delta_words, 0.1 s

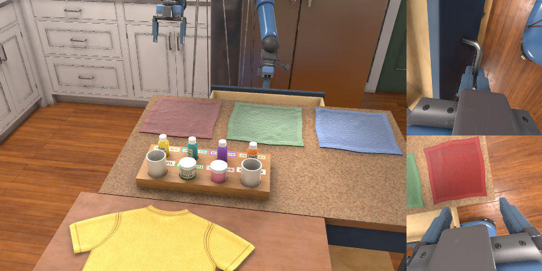R -134 501 1367, -7 91 -42, -99 0 16, 94. L 279 818 1521, -10 87 -48, 13 48 87, 10. Base. Camera 1541, 0 57 82, 100 1 0

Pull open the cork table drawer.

R up 1 away 1 tipaway 0 L right 2 down 1 away 14 tipaway 3 tipright 1 close 4 B500500500
